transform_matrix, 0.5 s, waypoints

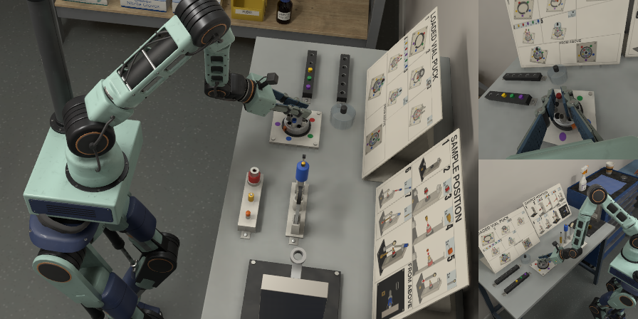R 499 351 72, 78 30 -54, 35 -94 -1, 16. Base. Camera 492 -1057 1536, -7 63 -77, 99 13 2
matrix: 0.509 0.354 0.784 0.499 0.188 -0.935 0.300 0.351 0.840 -0.005 -0.543 0.072; gripper: 0.016
base: 0.000 0.000 0.000

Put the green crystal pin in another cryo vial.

matrix: 0.503 0.392 0.770 0.500 0.211 -0.920 0.331 0.375 0.838 -0.004 -0.546 0.089
